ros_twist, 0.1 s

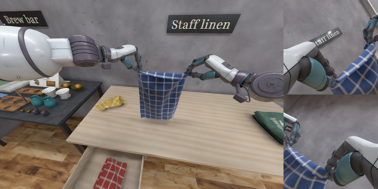R 683 -163 1275, 61 55 -57, 43 37 82, 0, tips 18 55 151, 32 67 154, 6 69 154. L 685 104 1289, 48 -38 -79, -63 48 -61, 0, tips 21 -49 153, 31 -61 155, 11 -63 156. Base. Head 9 35. Camera 201 12 1464, 81 12 -58, 15 -99 0

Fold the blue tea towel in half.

right_twist: {linear: {x: 0.000, y: 0.000, z: 0.000}, angular: {x: -0.02, y: 0.00, z: -0.48}}
right_gripper: {position: 0.000}
right_thumb: {thumb_x: 0.000, thumb_y: 0.000, thumb_z: 0.000}
right_index: {index_x: 0.000, index_y: 0.000, index_z: 0.000}
right_middle: {middle_x: 0.000, middle_y: 0.000, middle_z: 0.000}
left_twist: {linear: {x: 0.000, y: 0.000, z: 0.000}, angular: {x: 0.00, y: 0.00, z: 0.00}}
left_gripper: {position: 0.000}
left_thumb: {thumb_x: 0.000, thumb_y: 0.000, thumb_z: 0.000}
left_index: {index_x: 0.000, index_y: 0.000, index_z: 0.000}
left_middle: {middle_x: 0.000, middle_y: 0.000, middle_z: 0.000}
cmd_vel: {linear: {x: 0.000, y: 0.000}, angular: {z: 0.00}}
head: {pan: 0.00, tilt: 0.00}
